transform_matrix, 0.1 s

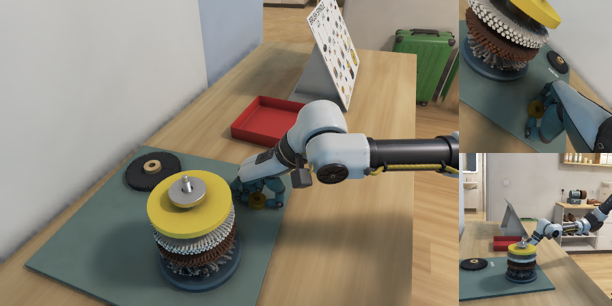R 464 -469 785, 0 0 -100, 96 -27 0, 21, tips 17 22 107, 17 70 108, 7 45 62, -10 43 56, -22 42 51. Base. Camera 484 -57 1250, 6 -78 -62, -100 -2 -6
matrix: 0.273 0.962 -0.001 0.464 0.962 -0.273 0.004 -0.469 0.003 -0.002 -1.000 0.785; gripper: 0.021; thumb: 0.017 0.022 0.107; index: 0.017 0.070 0.108; middle: 0.007 0.045 0.062; ring: -0.010 0.043 0.056; little: -0.022 0.042 0.051
base: 0.000 0.000 0.000

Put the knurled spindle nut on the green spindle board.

matrix: 0.273 0.962 -0.001 0.464 0.962 -0.273 0.004 -0.469 0.004 -0.003 -1.000 0.785; gripper: 0.027; thumb: 0.016 0.017 0.107; index: 0.016 0.075 0.108; middle: 0.007 0.045 0.063; ring: -0.010 0.041 0.056; little: -0.021 0.041 0.052
